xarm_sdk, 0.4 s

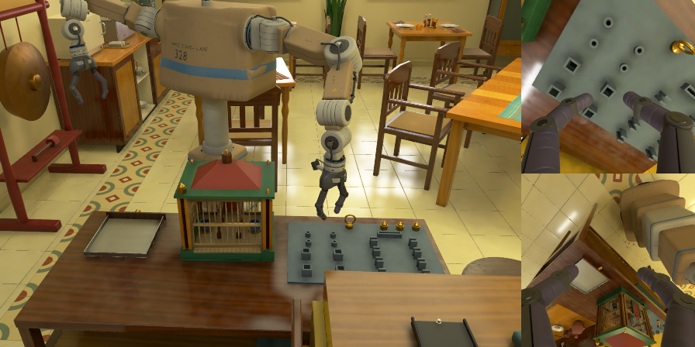R 325 -301 360, 7 24 -97, -96 26 0, 69, tips 0 -43 146, 0 42 147. L 275 620 150, -1 0 -100, -93 36 1, 35, tips 0 26 146, 0 -26 147. Base. Camera 1302 1026 854, -75 -47 -47, -53 85 -1
right.set_servo_cartesian([324.7, -301.2, 359.7, -179.9, 14.2, -105.2])
right.set_gripper_position(465)
right.move_thumb(0.0, -43.1, 146.2)
right.move_index(0.0, 42.5, 146.8)
left.set_servo_cartesian([274.9, 619.9, 150.0, 179.7, -0.4, -110.8])
left.set_gripper_position(234)
left.move_thumb(0.0, 25.8, 145.7)
left.move_index(0.0, -25.5, 146.8)
base.move(0.0, 0.0, 0.0)

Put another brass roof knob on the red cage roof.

right.set_servo_cartesian([324.9, -301.4, 359.4, -179.9, 14.1, -105.2])
right.set_gripper_position(467)
right.move_thumb(0.0, -43.4, 146.2)
right.move_index(0.0, 42.8, 146.8)
left.set_servo_cartesian([249.7, 656.0, 79.4, 180.1, 0.0, -111.8])
left.set_gripper_position(238)
left.move_thumb(0.0, 26.8, 145.7)
left.move_index(0.0, -25.9, 146.8)
